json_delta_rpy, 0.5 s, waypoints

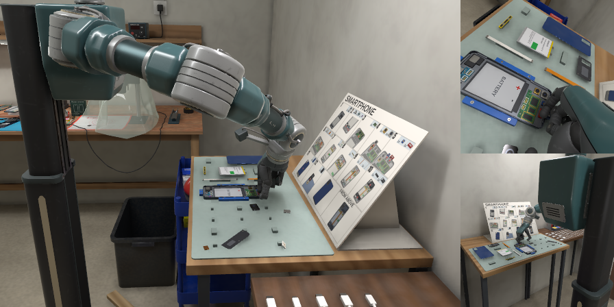R 474 -86 865, -16 -15 -98, 7 98 -16, 29, tips 16 16 109, 16 77 110, 6 43 74, -10 40 66, -21 39 60. Base. Camera 308 -979 1306, 9 94 -33, 100 -8 2

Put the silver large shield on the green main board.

{"arm": {"position": {"x": 48.7, "y": -56.4, "z": 9.2}, "rotation": {"roll": 7.3, "pitch": -4.8, "yaw": -6.1}, "grip": 0.15, "thumb": {"thumb_x": 1.0, "thumb_y": 6.0, "thumb_z": -2.8}, "index": {"index_x": 2.3, "index_y": -9.9, "index_z": -3.0}, "middle": {"middle_x": 0.0, "middle_y": 0.2, "middle_z": -0.6}, "ring": {"ring_x": -0.1, "ring_y": 0.1, "ring_z": -0.9}, "little": {"little_x": 0.3, "little_y": -0.1, "little_z": 0.0}}, "base": {"forward": 0.0, "left": -0.1, "turn_left": 0.0}}
